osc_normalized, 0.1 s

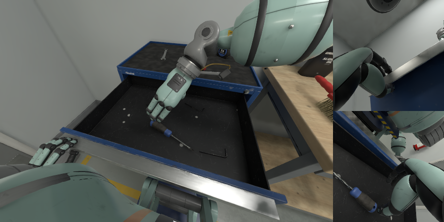R 359 103 129, 14 35 -92, -95 30 -3, 54, tips 15 12 125, 21 81 126, 4 82 125, -12 82 122. L 190 339 79, 100 0 3, 3 0 -100, 12, tips 15 -36 123, 24 -63 125, 4 -63 124, -13 -63 121. Camera 124 23 397, 65 20 -73, 29 -96 0

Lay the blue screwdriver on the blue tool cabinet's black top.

[-0.002, 0.006, -0.007, 0.000, 0.000, 0.000, -0.13, 0.000, 0.000, 0.000, 0.000, 0.000, 0.000, 0.000, 0.000, 0.000, 0.000, 0.000, 0.000, 0.000, 0.000, 0.000, 0.000, 0.000, 0.000, 1.00, 0.000, 0.000, 0.000, 0.000, 0.000, 0.000, 0.000, 0.000, 0.000, 0.000, 0.000, 0.000]
